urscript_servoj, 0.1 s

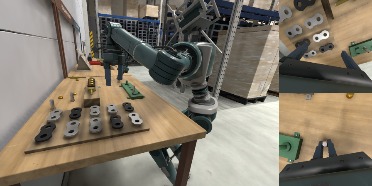R joints 92 16 -102 59 -66 55 -35, 622 -11 36, 17 47 -87, 94 -33 1, 16. L joints 105 96 -81 117 -79 112 34, 301 448 162, 0 -1 -100, 20 -98 1, 110. Torso joints 330. Base. Camera -65 911 307, 43 -84 -33, -88 -46 4
servoj([1.6016, 0.2737, -1.7794, 1.0242, -1.1504, 0.9623, -0.6103]) # right
rq_move(218) # right
servoj([1.8318, 1.6710, -1.4126, 2.0383, -1.3857, 1.9505, 0.6012]) # left
rq_move(0) # left
set_torso([0.330])
set_base([0.000, 0.000, 0.0000])

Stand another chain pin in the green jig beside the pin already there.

servoj([1.6518, 0.2655, -1.7974, 1.0426, -1.1229, 0.9730, -0.5829]) # right
rq_move(255) # right
servoj([1.8325, 1.6708, -1.4119, 2.0379, -1.3851, 1.9516, 0.6012]) # left
set_base([0.000, 0.000, 0.0001])
